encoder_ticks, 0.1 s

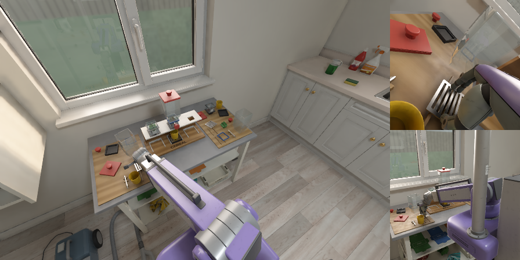R joints -9 73 51 -11 -37 18, 663 87 33, 0 0 -100, 100 -4 0, 53, tips 15 13 122, 23 79 123, 6 81 123, -7 29 66, -17 30 58. Torso joints 692. Base. Camera 21 124 874, 58 -41 -71, -58 -82 0
1950,2876,51,1923,1630,2249,53,15,13,122,23,79,123,6,81,123,-7,29,66,-17,30,58,692,0,0,2048

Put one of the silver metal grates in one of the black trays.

1950,2884,49,1926,1621,2246,35,16,24,121,23,76,123,6,77,122,-9,29,63,-17,31,57,691,0,0,2048
